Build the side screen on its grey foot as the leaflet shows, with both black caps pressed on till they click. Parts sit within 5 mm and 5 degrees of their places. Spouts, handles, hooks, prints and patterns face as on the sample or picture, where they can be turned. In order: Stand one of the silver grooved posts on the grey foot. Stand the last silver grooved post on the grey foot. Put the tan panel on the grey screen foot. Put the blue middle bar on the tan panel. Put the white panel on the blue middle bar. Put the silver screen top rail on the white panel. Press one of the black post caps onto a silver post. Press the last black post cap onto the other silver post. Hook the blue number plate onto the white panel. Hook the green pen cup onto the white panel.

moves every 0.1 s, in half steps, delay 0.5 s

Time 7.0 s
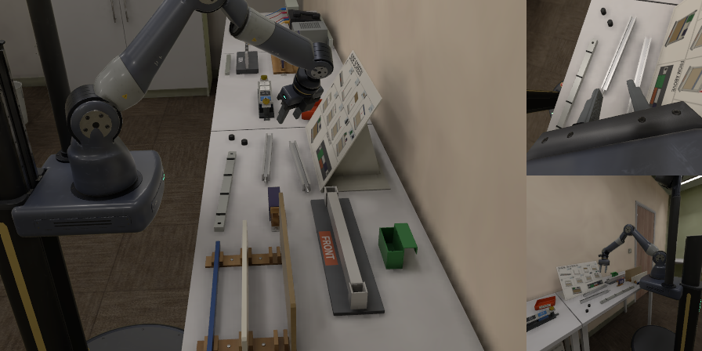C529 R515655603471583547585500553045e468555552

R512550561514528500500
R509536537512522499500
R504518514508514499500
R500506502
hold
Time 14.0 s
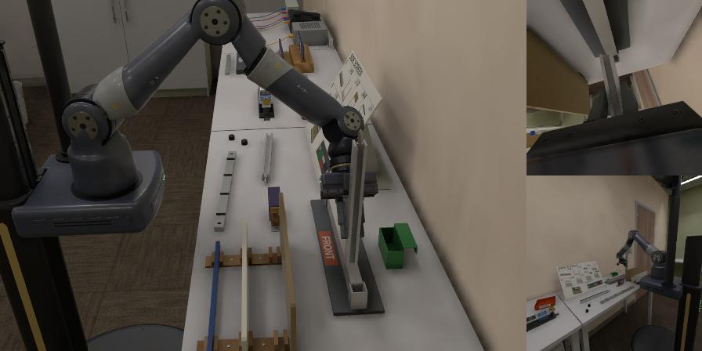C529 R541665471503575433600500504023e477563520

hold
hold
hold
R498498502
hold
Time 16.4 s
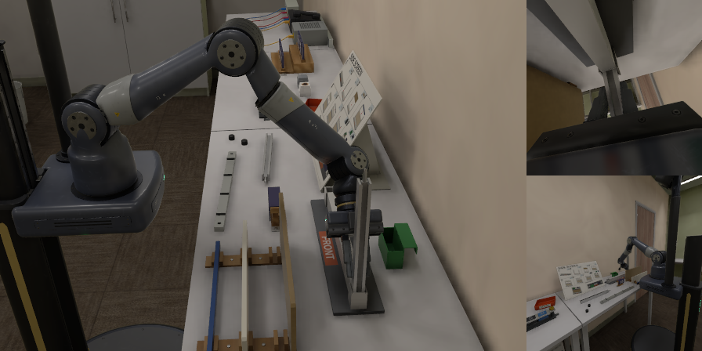C529 R543681462502570429600500503023e485577514

hold
hold
hold
hold
hold
hold
R498498500500500500523
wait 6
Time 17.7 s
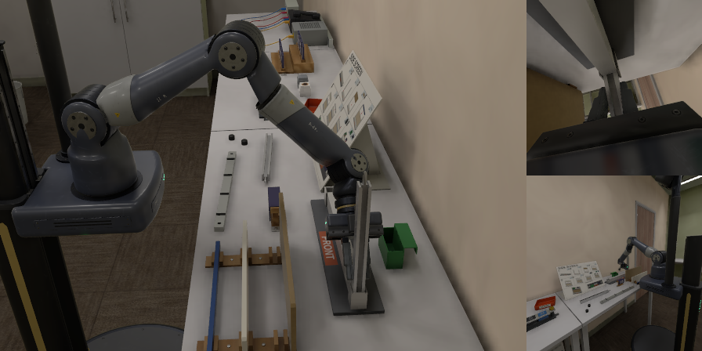C529 R543682462502570429600500503023e486578514

hold
hold
hold
R497490510
R497480523
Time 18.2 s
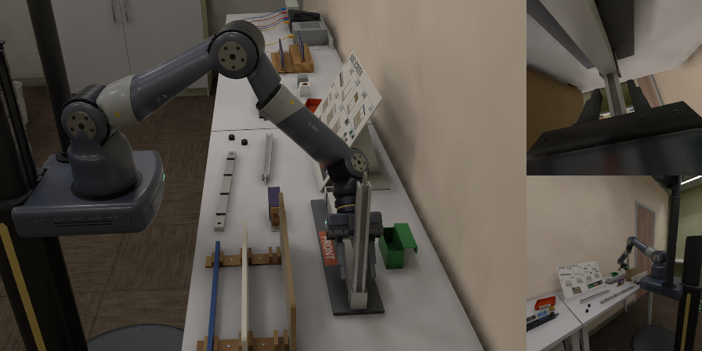C529 R543682462502570429600500503046e486578514

R496466535
R495458545502500500500
R493458557506500499500
R486468570514502500500
R479478587524502501500
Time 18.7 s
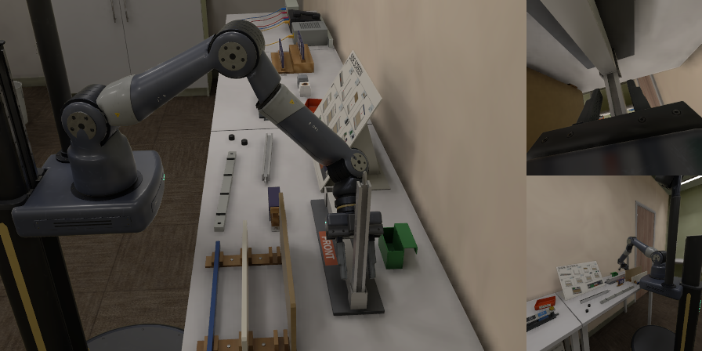C529 R542682463502570429600500503046e486577515

R472488602532502500500
R469494605538502501500
R470498598540502501500
R469500594540502501500
R469500592538502501500
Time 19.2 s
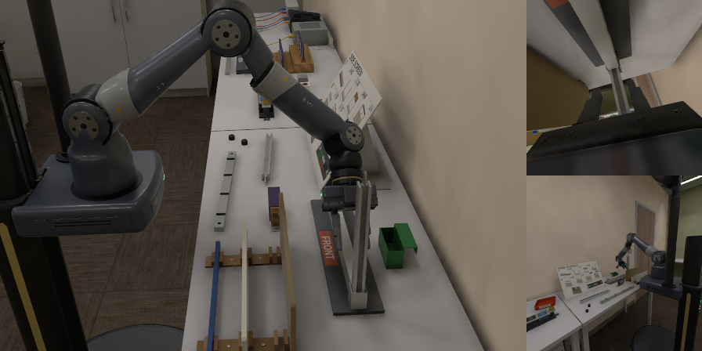C529 R541672477502574432600499502046e481568522

R469498589540502501500
R470496586540502499500
R468496587540502499500
R467498589540500499500
R467498593540500499500
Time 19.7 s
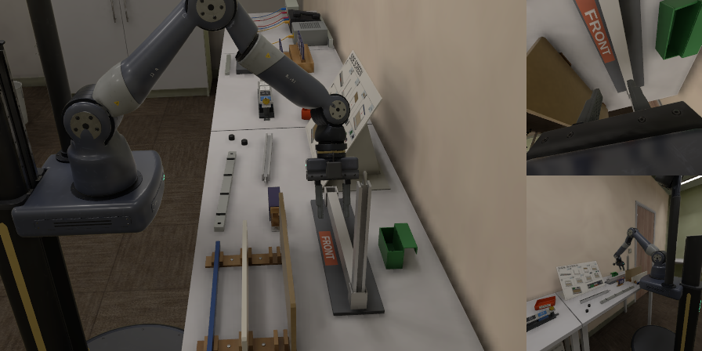C529 R534671504501592460600499501046e474557528

R468498597540502501500
R468498603540502501500
R467498607538502499500
R467498611536502500500
R470500615532502500500
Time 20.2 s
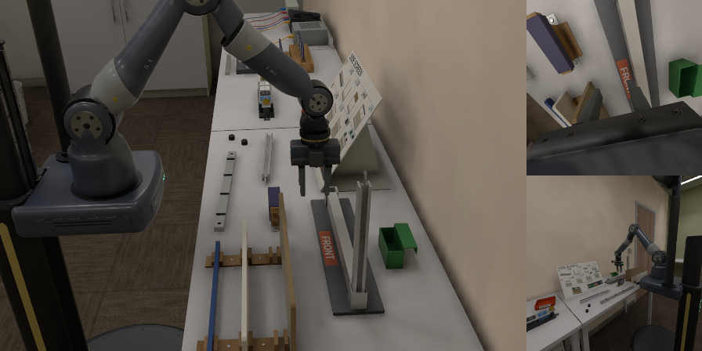C529 R526670528501600495600499499046e467550530

R472502614530500498500
R474502612526500499500
R474504612522502499500
R475506612520502500500
R477506612518502500500
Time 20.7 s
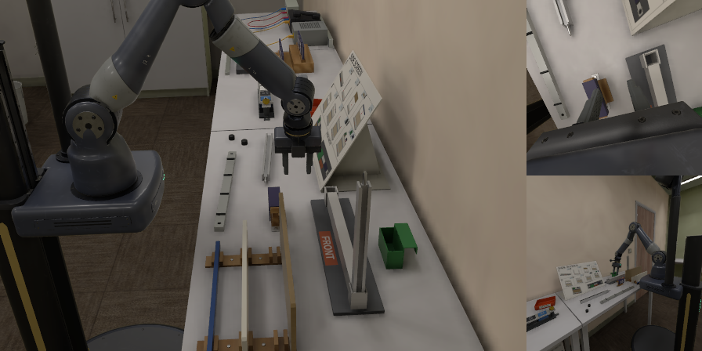C529 R517670557501596529600499498046e464547534

R479508609516500500500
R481508609514500498500
R481508611514502498500
R481508609512502499500
R481512609512500499500
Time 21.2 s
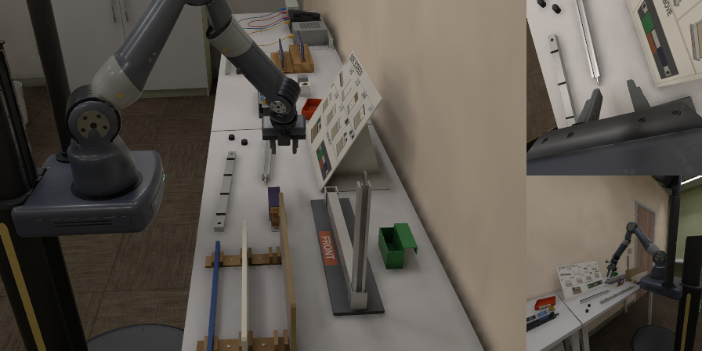C529 R510671588502587549600499497046e464549546

R483512609512500499500
R483514607512502499500
R484514603510502499500
R485516594510502501500
R490516568510502499500
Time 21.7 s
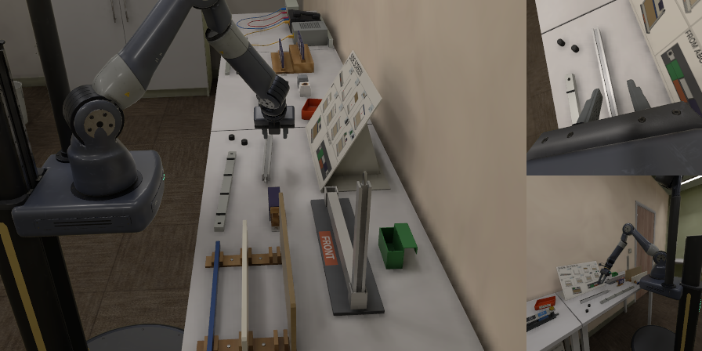C529 R505673618503580560600499496046e463555561

R495516541510502499500
R496508521
hold
hold
R500498496
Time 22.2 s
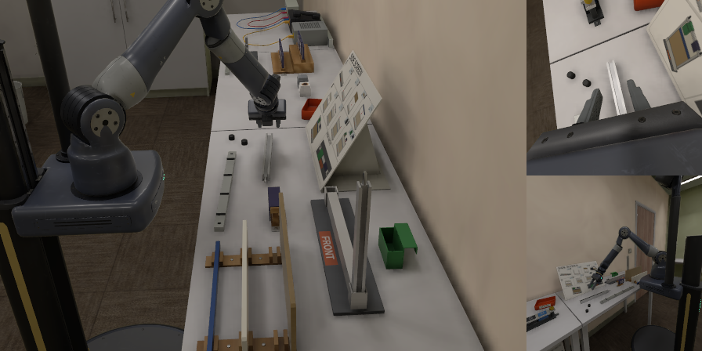C529 R501678647504574567600500494046e462564577

hold
hold
hold
R500498496
hold
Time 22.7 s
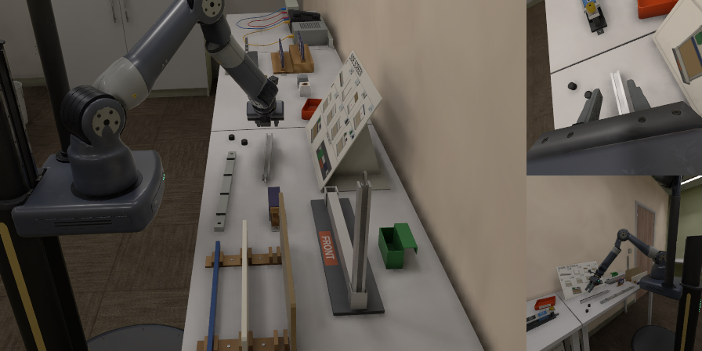C529 R500680653505571570600499494046e462568580

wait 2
R498512498
R498528498
R498548498
R500558498
R500556498
R500546498
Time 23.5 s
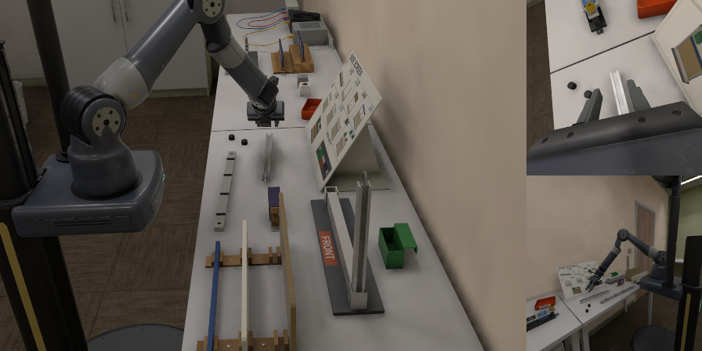C529 R500680653505571570600499494046e462568580

R498536498
R498524498
R498510498
hold
R500498498
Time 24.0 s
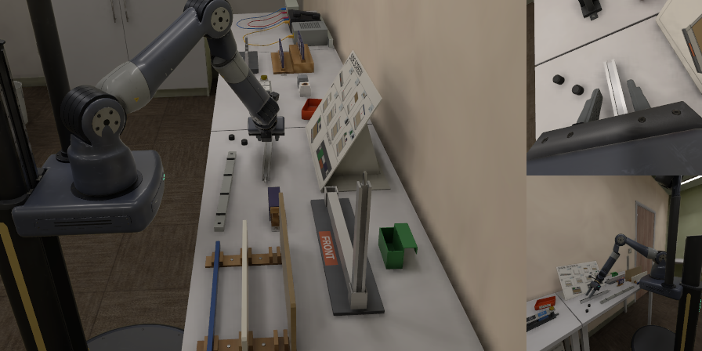C529 R500694653505571570600500494046e466577583

R500498498500500500460
R500498498500500500460
R498498498500500500460
R498498498500500500465
hold
hold
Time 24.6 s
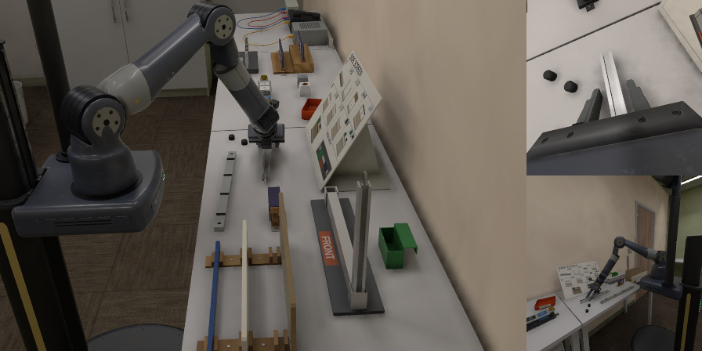C529 R500699653505571570600499494046e467582585

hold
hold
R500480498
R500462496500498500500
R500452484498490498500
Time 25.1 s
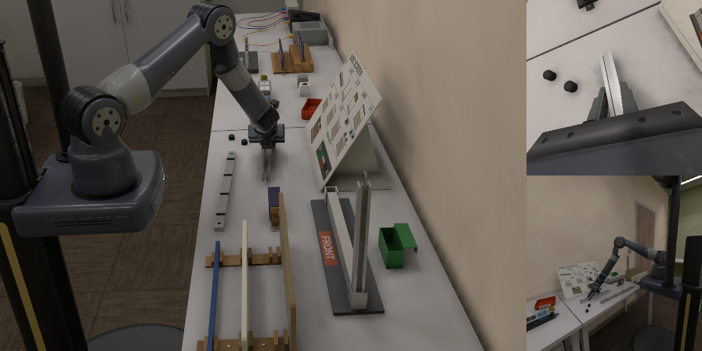C529 R500699653505571570600499494023e467582585

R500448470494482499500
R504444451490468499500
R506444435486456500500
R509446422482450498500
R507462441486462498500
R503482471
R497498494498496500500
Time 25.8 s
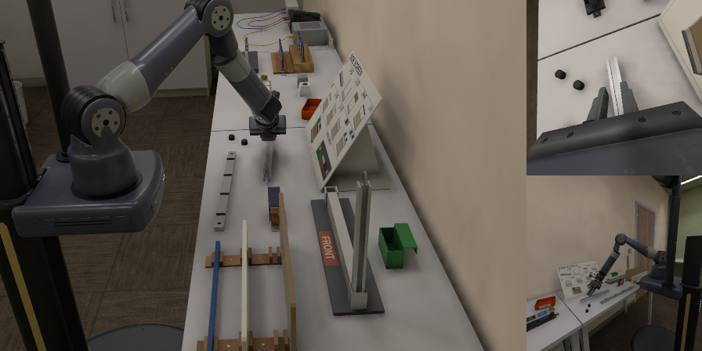C529 R501690650501572569600499500024e466575581

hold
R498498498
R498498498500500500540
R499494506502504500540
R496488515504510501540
